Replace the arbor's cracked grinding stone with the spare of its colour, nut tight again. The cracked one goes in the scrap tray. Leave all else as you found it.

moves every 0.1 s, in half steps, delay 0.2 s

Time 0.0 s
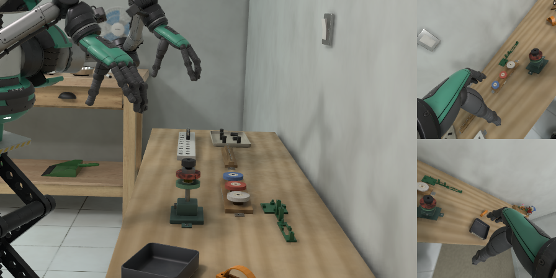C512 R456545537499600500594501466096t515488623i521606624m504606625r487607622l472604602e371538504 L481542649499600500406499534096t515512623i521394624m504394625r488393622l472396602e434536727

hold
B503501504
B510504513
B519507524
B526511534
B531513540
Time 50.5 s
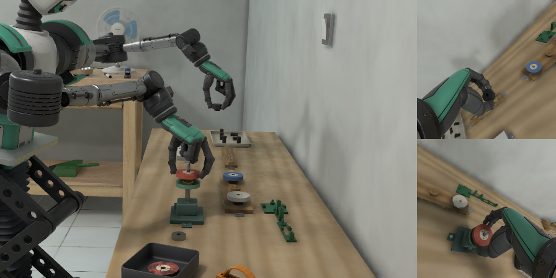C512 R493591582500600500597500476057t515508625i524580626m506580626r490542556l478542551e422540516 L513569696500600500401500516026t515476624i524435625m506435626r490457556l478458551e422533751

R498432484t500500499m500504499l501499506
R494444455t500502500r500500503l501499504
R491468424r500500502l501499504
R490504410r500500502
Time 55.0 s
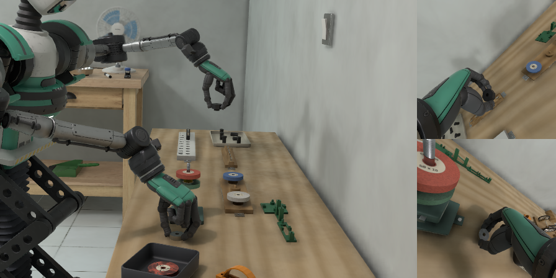C512 R489617549500600500597500476024t515524625i524563626m507563625r490540564l479539557e399545504 L513569696500600500401500516026t515476624i524435625m507434626r490457556l478458551e422534751

R500458500t502528491m500487494r500500497l500500498
R500444503r500500497l500500498
R498428511
R501414522r500501497l500501498
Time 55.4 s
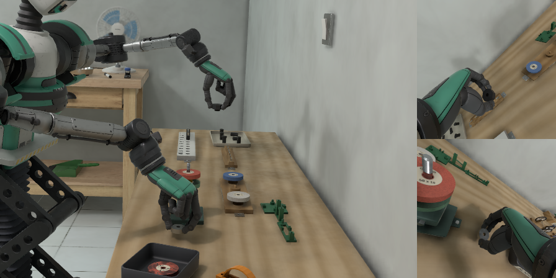C512 R489612549500600500597500476023t515525624i524563625m506563625r490540560l479540555e398544504 L513569696500600500401500516026t515476624i524435625m507434626r490457556l478458551e422534751

R503406538
R504404549
R505406556r499501499l500501499
R506410561e548474517
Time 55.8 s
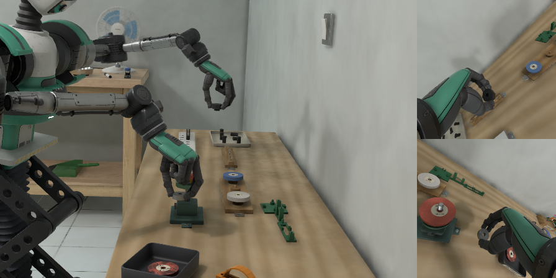C512 R489593555500600500597500475023t515525624i524563625m506563625r490541557l479541552e399540504 L513569696500600500401500516026t515476624i524435625m507434626r490457556l478458551e422534751

R506430575
R508454587r500502499
R509486586
R508510571 Lt503481495i499508498m499510496
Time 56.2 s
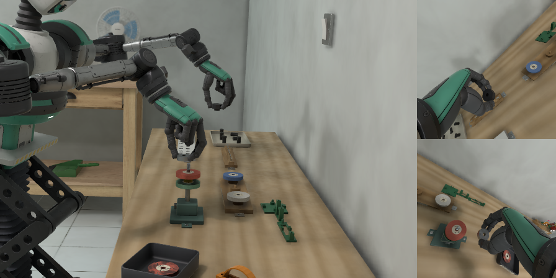C512 R491577569500600500597500476023t515525624i524563625m506563625r490542556l478541551e410535508 L513569696500600500401500516026t515476624i524435625m507434626r490457556l478458551e422533751

R505524544
R502528519
R499520506
hold
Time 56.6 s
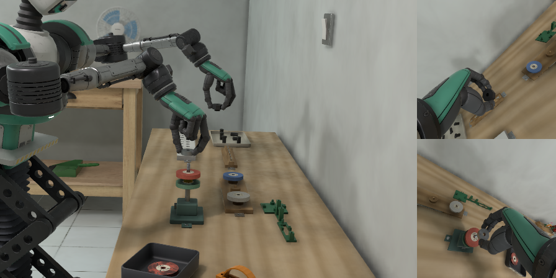C512 R492579582500600499597500476023t515525624i524563625m506563625r490543556l478541551e422536515 L513569696500600500401500516026t516476624i524435626m506434626r490457556l478458551e422533751

hold
R500500500
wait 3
R502504499
R503510498
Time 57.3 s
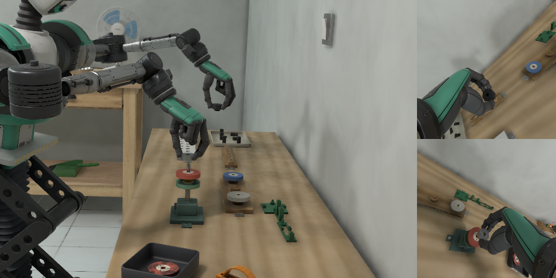C512 R492581582500600500597500476023t515525624i524563625m506563625r490543556l478541551e422537515 L513569696500600500401500516026t516476624i524435626m506434626r490457556l478458551e422533751

R502512499
R500508500
R500508500
R500508500
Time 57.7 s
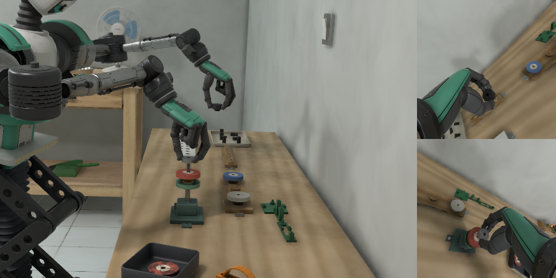C512 R493583582500600500597500476023t515525624i524563625m506563625r490543556l478541551e422538515 L513569696500600500401500516026t516476624i524435626m506434626r490457556l478458551e422533751

R500508500
R500506500
R500504500 Lt501482495
hold
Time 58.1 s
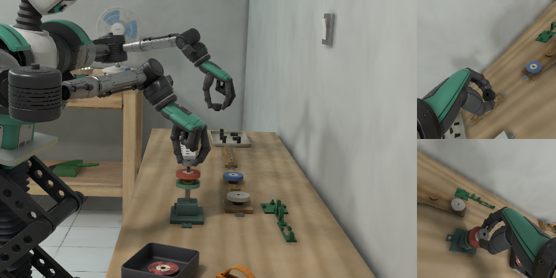C512 R493585582500600500597500476023t515525624i524563625m506563625r490543556l478541551e422538516 L513569696500600500401500516026t516476624i524435626m506434626r490457556l478458551e422533751

R498500501
hold
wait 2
R500504500
R500510500
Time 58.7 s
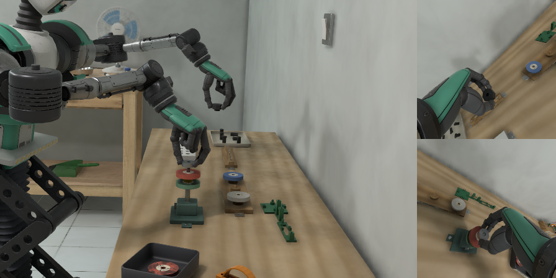C512 R493585582500600500597500476023t515525624i524563625m506563625r490543556l478541551e422539516 L513569696500600500401500516026t516476624i524435626m506434626r490457556l478458551e422533751

R499514498
R499514498
R500512500
R500510500 Lt500482495
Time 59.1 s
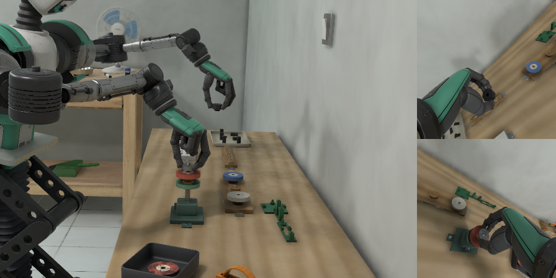C512 R493588582500600500597500476023t515525624i524563625m506563625r490543556l478541551e422539516 L513569696500600500401500516026t516476624i524435626m506434626r490457556l478458551e422533751

hold
hold
hold
Rt502521494i498490497m500490495
